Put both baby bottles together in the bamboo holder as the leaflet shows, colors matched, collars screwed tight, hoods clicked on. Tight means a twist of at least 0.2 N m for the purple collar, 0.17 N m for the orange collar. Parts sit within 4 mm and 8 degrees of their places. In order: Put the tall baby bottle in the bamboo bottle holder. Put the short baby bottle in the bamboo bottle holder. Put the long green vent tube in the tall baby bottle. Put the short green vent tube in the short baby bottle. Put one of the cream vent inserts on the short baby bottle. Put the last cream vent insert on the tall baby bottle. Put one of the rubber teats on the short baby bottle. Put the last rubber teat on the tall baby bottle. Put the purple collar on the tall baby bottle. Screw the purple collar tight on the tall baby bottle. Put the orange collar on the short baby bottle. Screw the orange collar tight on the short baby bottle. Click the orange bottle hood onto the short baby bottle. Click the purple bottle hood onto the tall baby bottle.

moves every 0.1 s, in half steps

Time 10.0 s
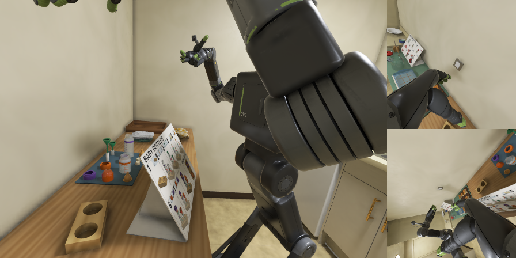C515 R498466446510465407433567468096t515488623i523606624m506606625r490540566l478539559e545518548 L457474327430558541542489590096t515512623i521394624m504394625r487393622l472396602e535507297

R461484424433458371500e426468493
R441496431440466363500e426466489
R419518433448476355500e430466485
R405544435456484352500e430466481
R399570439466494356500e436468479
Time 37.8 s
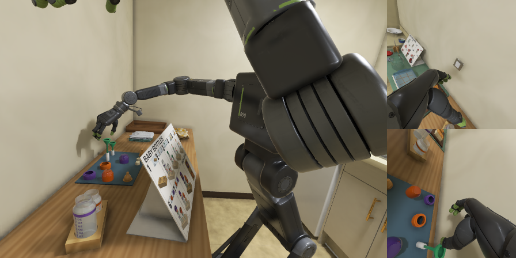C515 R395576468466593518455500411065t515506624i524587625m506587625r490540566l479539560e485509517 L456474327430558541543489590096t515512623i521394624m504394625r487393622l472396602e535507297

R465500602500524502500e510506514
R473512584500516502500
R481516558502506502500
R490512530
R498504510
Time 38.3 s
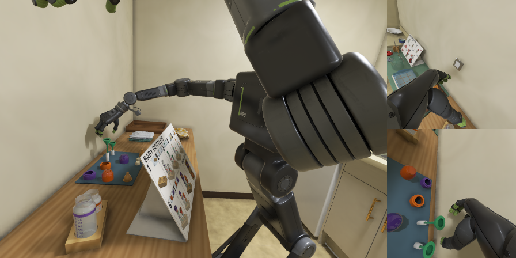C515 R390579484468592521447500415065t515506624i524587625m506587625r490540566l479539560e487511519 L456474327430558541542489590096t515512623i521394624m504394625r487393622l472396602e535507297

hold
hold
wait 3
R502496498
R504496496
hold
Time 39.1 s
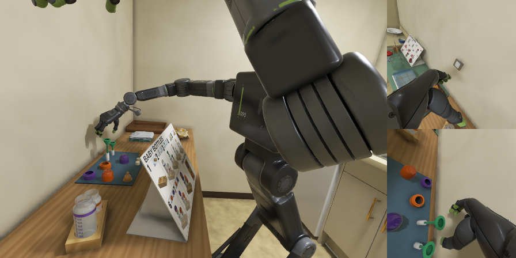C515 R390579484467592521447500415065t515506624i524587625m506587625r490540566l479539560e487511519 L456474327430558541542489590096t515512623i521394624m504394625r487393622l472396602e535507297

hold
hold
Rt500499500i500501500
Rt500496501i498506501m499489498
Rt500489500i495512500m498466480
Rt500485499i494515499m499461462
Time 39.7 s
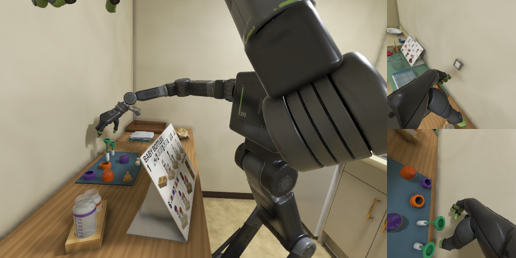C515 R390579484467592521447500415066t515501625i521594626m505571620r490540566l479539560e487511519 L456474327430558541542489590096t515512623i521394624m504394625r487393622l472396602e535507297

Rt500487498i494511498m501472459
Ri496506498
Rm501497490
Rt500498500m501499494
Rm500500495
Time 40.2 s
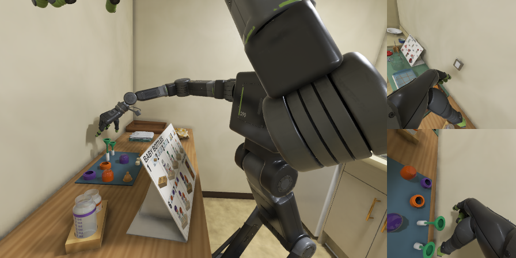C515 R390579484467592521447500415070t515487623i515602625m506543577r490540566l479539560e487511519 L456474327430558541542489590096t515512623i521394624m504394625r487393622l472396602e535507297

hold
hold
R502498498t500506502i500494501
R500500498498500500500t500512502i500489501
R500504498t500512501i500490500
R500508498t500511500
